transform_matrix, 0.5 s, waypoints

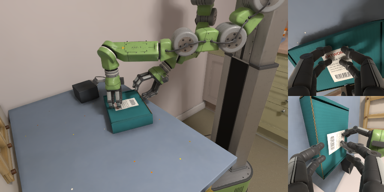R 504 35 108, 79 7 -60, 60 5 80, 54, tips 18 -35 147, 18 35 146, -18 35 146, -18 -36 147. L 631 43 70, 1 -1 -100, -26 -97 1, 21, tips 19 19 148, 18 -18 147, -18 -17 147, -18 16 147. Base. Camera 658 809 544, -18 -84 -51, -97 25 -6
right matrix: -0.090 0.601 0.794 0.504 0.996 0.050 0.075 0.035 0.005 0.797 -0.603 0.108; gripper: 0.054; thumb: 0.018 -0.035 0.147; index: 0.018 0.035 0.146; middle: -0.018 0.035 0.146; ring: -0.018 -0.036 0.147
left matrix: 0.967 -0.255 0.013 0.631 -0.255 -0.967 -0.009 0.043 0.015 0.006 -1.000 0.070; gripper: 0.021; thumb: 0.019 0.019 0.148; index: 0.018 -0.018 0.147; middle: -0.018 -0.017 0.147; ring: -0.018 0.016 0.147
base: 0.000 0.000 0.000

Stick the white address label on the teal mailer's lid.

right matrix: -0.090 0.603 0.793 0.494 0.996 0.050 0.075 0.013 0.005 0.796 -0.605 0.124; gripper: 0.050; thumb: 0.018 -0.033 0.147; index: 0.018 0.033 0.146; middle: -0.018 0.034 0.146; ring: -0.018 -0.034 0.147
left matrix: 0.965 -0.263 -0.003 0.620 -0.263 -0.965 -0.001 0.044 -0.003 0.002 -1.000 0.083; gripper: 0.022; thumb: 0.019 0.019 0.147; index: 0.018 -0.020 0.147; middle: -0.018 -0.022 0.147; ring: -0.018 0.019 0.147
